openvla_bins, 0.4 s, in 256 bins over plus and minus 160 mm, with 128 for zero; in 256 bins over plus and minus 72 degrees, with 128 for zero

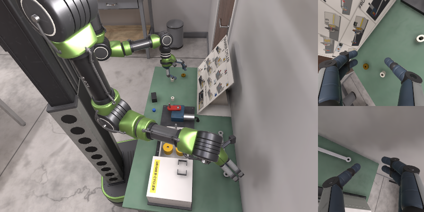R 266 231 702, 65 63 42, 24 35 -91, 48, tips 0 -33 145, 12 32 147, -12 32 147. L 125 -205 1184, 63 48 61, -69 71 14, 62, tips 0 40 146, 12 -39 147, -12 -39 147. Base. Camera 901, -8 -64 -76

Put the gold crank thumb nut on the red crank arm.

128 128 128 128 128 128 98 128 128 128 128 128 128 128 128 128 137 96 158 101 93 91 126 128 128 128 128 128 128 128 128 128 128 128 128
